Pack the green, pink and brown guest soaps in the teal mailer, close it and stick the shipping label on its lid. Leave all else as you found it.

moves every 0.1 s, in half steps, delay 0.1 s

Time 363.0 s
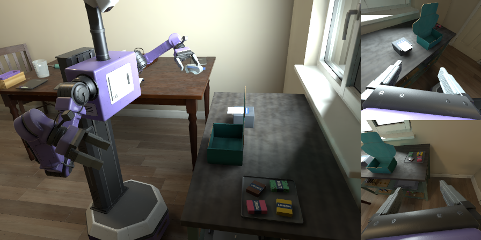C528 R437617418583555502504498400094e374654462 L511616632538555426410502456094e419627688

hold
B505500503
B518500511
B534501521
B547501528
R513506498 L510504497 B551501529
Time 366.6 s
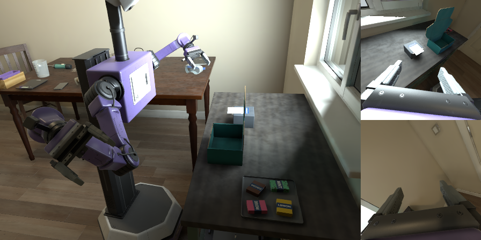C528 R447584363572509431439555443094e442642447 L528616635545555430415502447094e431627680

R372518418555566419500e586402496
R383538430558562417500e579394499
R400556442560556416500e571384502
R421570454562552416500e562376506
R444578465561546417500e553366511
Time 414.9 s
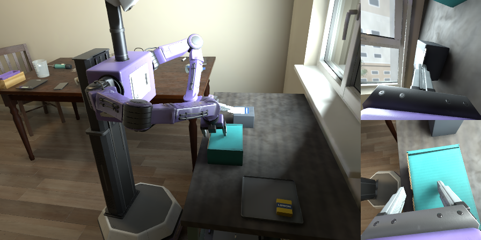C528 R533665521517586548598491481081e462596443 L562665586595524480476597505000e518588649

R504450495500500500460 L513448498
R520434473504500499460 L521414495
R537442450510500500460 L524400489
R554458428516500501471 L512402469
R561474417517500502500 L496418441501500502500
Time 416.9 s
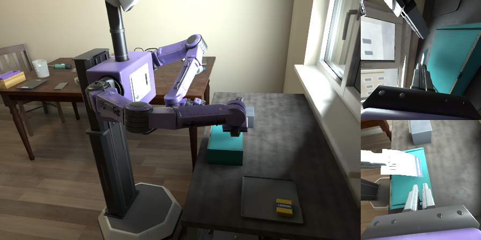C528 R552651496515576563598497480012e462599444 L537644518591537482464593507000e518577592

hold
hold
hold
hold
L504518499
R502500506 L509536498
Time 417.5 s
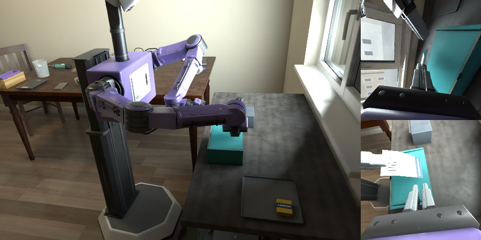C528 R552651496515576563598497480012e462599444 L537644518591537482463593507000e518578592

R507506530 L512546499
R514512559 L510544500
R520522590500498500500 L503538500
R523532608 L495538504
R516542592 L490538503
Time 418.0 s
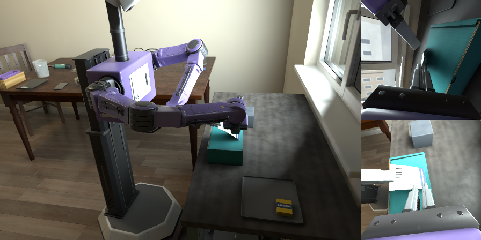C528 R554653507515576563598497481012e465599447 L539653518591537482464593507000e519583589

R509548566 L485538504
R501548532 L487536502
R497546512 L487530500501500502512
R497532502 L493520500
hold
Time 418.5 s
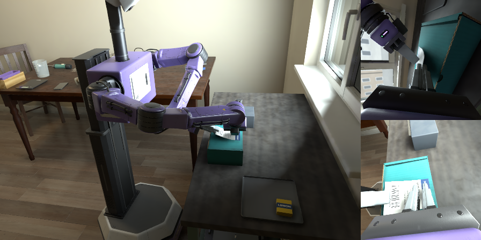C528 R555663517515576563598497481012e471604452 L537660518591537482463593507012e519587586

hold
L497500502
L478490507
R498506501 L460476517500500503500
R497494502 L468454541502500509500
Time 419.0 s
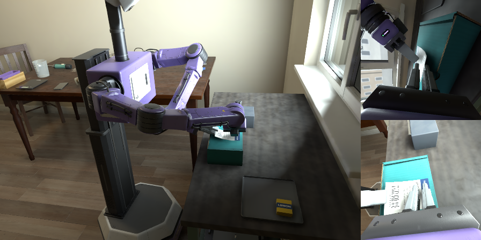C528 R555664517515576563598496481012e471605452 L534660519591538482463593508012e518587585

R490482503 L496438568503500518540e526454595
R466480508 L526430588506498525540
R444486512 L543430598506498528540
R444510512 L554436599506498528540
R465524506 L561442599506500528534
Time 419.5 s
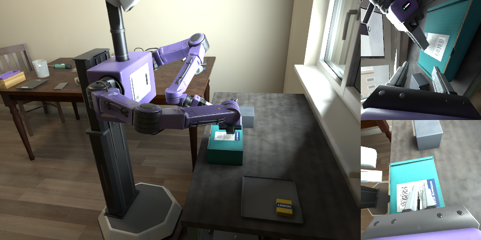C528 R549661519515576563598497481012e468603449 L536648535584551483450586510075e522578605

R487526502 L567448597506500528500
R496514501 L566452593506500528500
R496494501 L556460578504500522500
R490482503 L540470557503500518500
R466480508 L524484532
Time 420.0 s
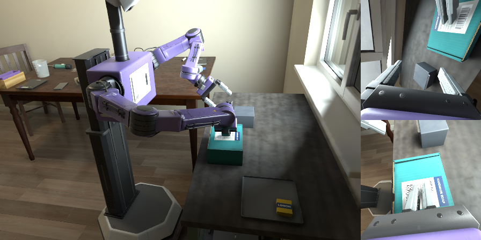C528 R546664519515576563598497481012e465604446 L548637554572567485434574513094e519577640

R443488510
R444510509
R465524506
R487524502
R497516502
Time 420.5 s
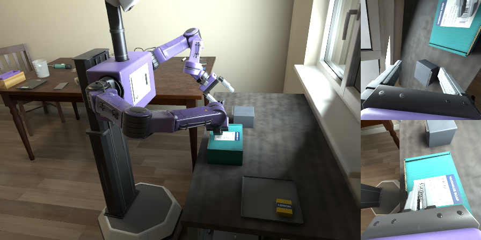C528 R537664521515576563598496481012e460603442 L550635557570570486432572514094e517578646

L500500500
hold
hold
R500492500
R502476499
R504456492
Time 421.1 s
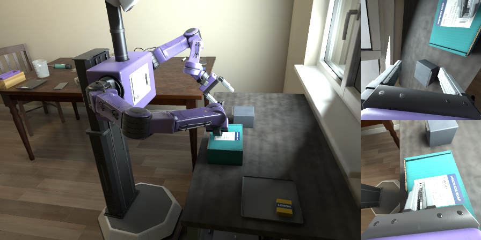C528 R537664521515576563598497481012e460603442 L550636557570570486432572514094e517578646

R506440481500500500540
R504428462500500500540
R503420440500500500540
R499420421500500500540
R498426410500500500540 L500500500
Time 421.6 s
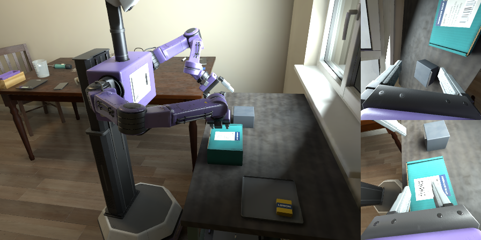C528 R538650514515576563598497480068e457598440 L550636557570570486432572514094e517578646

R495430406
R496438411
R497450425
R498464447
R497480470
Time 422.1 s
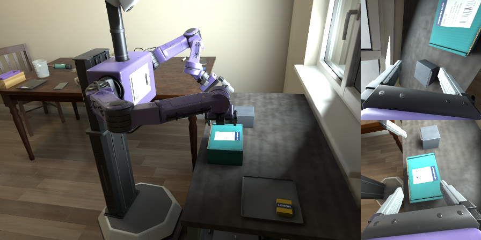C528 R537637496515576563598496480094e449593436 L550636557570570486432572514094e517578646

hold
hold
hold
hold
hold
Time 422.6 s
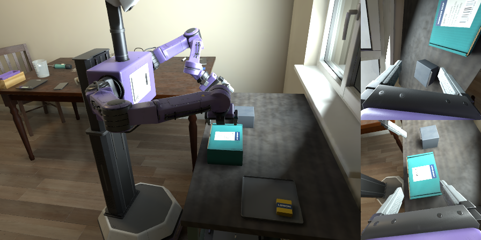C528 R537635493515576563598497481094e448592435 L550636557570570486432572514094e517578646

hold
hold
hold
hold
hold
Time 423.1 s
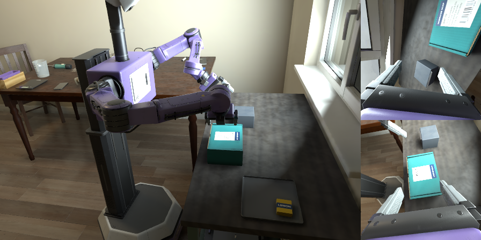C528 R537635493515576563598497481094e448592435 L550636557570570486432572514094e517578646

done
